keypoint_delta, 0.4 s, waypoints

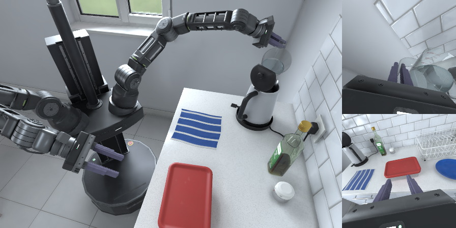R -186 571 332, 84 53 -9, -11 0 -99, 48. L 504 459 889, 87 48 9, -31 70 -64, 10. Camera 1693, -2 72 70, 100 2 0

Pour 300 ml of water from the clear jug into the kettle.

R499500500501499501501499501 L498498500502494504496508492
